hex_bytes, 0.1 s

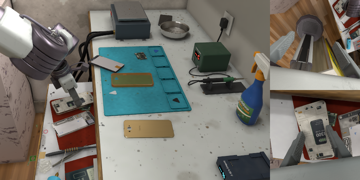R -192 656 804, 25 96 13, 49 0 -87, 56. L -457 229 775, 0 100 0, 81 0 -59, 104. Camera 676, 3 60 80, 100 -5 0

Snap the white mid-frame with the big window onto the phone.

7EF80182680080080076C7F87FD7FE800800800000
